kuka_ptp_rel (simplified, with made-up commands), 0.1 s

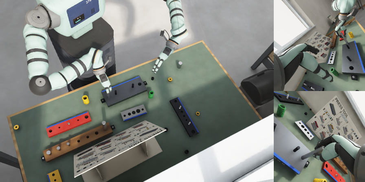R joints 69 50 -80 129 76 -123 153, 409 -139 116, 5 -5 -100, 95 -29 6, 7, tips 13 29 104, 20 50 105, 5 48 105. L joints 60 58 -53 90 135 -56 -28, 515 123 208, -1 -37 -93, -34 88 -35, 81, tips 13 10 103, 18 -89 104, 3 -90 105. Torso joints 325. Base. Camera 896 -439 1229, -30 33 -89, 68 73 4

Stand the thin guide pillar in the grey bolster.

R: PTP_REL {A1 -0.25, A2 -0.14, A3 -0.15, A4 -0.11, A5 -0.39, A6 0.07, A7 0.02}
R: GRIP(0.0)
